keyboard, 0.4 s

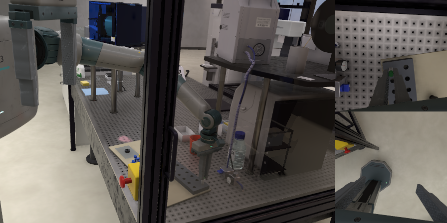R -196 151 504, 0 100 0, -14 0 -99, 128. L 200 666 1069, 0 100 0, -82 0 -57, 12. Base. Camera 1597, 2 34 94, 100 -7 0

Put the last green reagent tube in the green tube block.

L> a48 r20 w23 x12
